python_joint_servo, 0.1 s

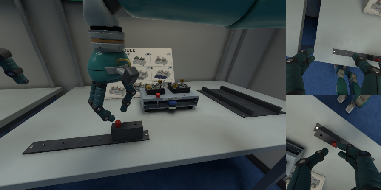R joints 90 21 -68 94 -106 92 134, 409 83 105, 9 5 -99, -71 70 -3, 25, tips 0 -21 146, 12 21 146, -12 21 147. L joints 64 101 -45 137 -93 79 -15, 372 335 196, 28 7 -96, 30 -96 1, 98, tips 0 58 146, 12 -57 147, -12 -57 146. Torso joints 468. Base. Head 3 25. Camera 199 4 250, 91 4 -42, 4 -100 0
right.servo_j([1.573, 0.360, -1.188, 1.649, -1.848, 1.605, 2.344])
right.gripper.move(0.025)
right.move_thumb(0.000, -0.021, 0.146)
right.move_index(0.012, 0.021, 0.146)
right.move_middle(-0.012, 0.021, 0.147)
left.servo_j([1.113, 1.765, -0.780, 2.387, -1.628, 1.375, -0.264])
left.gripper.move(0.098)
left.move_thumb(0.000, 0.058, 0.146)
left.move_index(0.012, -0.057, 0.147)
left.move_middle(-0.012, -0.057, 0.146)
torso.move(0.468)
base.move(0.000, 0.000, 0.000)
head.move(0.044, 0.436)

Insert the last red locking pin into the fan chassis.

right.servo_j([1.558, 0.359, -1.199, 1.647, -1.862, 1.592, 2.342])
right.move_index(0.012, 0.020, 0.147)
right.move_middle(-0.012, 0.020, 0.147)
left.gripper.move(0.099)
left.move_thumb(0.000, 0.059, 0.145)
left.move_index(0.012, -0.058, 0.146)
left.move_middle(-0.012, -0.058, 0.146)
head.move(0.042, 0.436)
